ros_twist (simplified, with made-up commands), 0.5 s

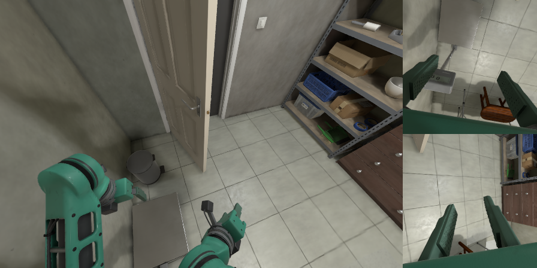R 304 -143 1093, 39 -56 -73, 18 -73 66, 45. L 435 189 1104, 0 0 -100, 0 -100 0, 104. Base. Camera 269 -22 1624, 56 -18 -81, -31 -95 0

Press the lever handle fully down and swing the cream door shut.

right_twist: {linear: {x: 0.000, y: 0.000, z: 0.001}, angular: {x: 0.00, y: 0.00, z: 0.00}}
right_gripper: {position: 0.045}
left_twist: {linear: {x: 0.000, y: 0.000, z: 0.000}, angular: {x: 0.00, y: 0.00, z: 0.00}}
left_gripper: {position: 0.104}
cmd_vel: {linear: {x: 0.145, y: -0.015}, angular: {z: 0.041}}
